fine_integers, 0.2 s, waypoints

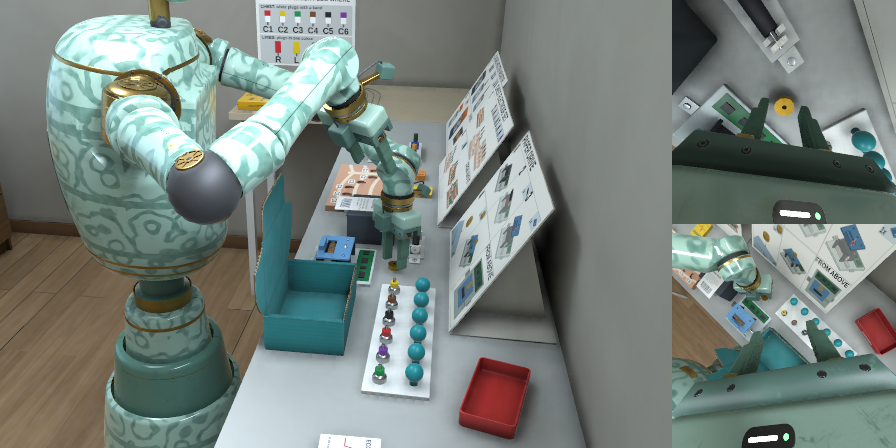R 442 -220 319, 37 37 -85, 71 -71 0, 60. L 509 -32 27, 0 0 -100, 49 -87 0, 42. Base. Camera 352 -1306 721, 2 90 -43, 100 -2 0
44193,-21957,31941,-26186,-10876,-7406,6016,50916,-3204,2745,30349,7971,-80,4202,0,0,0

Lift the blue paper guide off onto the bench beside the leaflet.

44162,-21969,31933,-26177,-10788,-7390,6016,49917,-3181,5745,30567,4467,-251,4429,23,2,2
